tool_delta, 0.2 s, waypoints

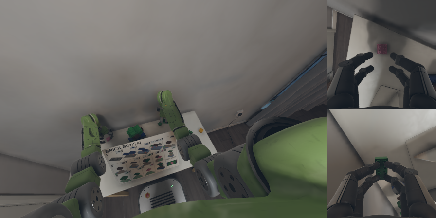R 8 765 464, 0 100 1, -14 1 -99, 9, tips 18 -11 146, 18 14 146, -18 13 146, -18 -12 147. L -432 849 348, 0 100 0, 80 0 60, 38, tips 18 27 147, 18 -27 147, -18 -27 147, -18 27 147. Base. Camera 909, 0 81 59, 100 0 0

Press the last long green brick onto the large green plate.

R456524463499500520491t500516491i500474486m500473485r500527485 L500500500500500500501t500500500i500500500m500500500r500501500 B500500500
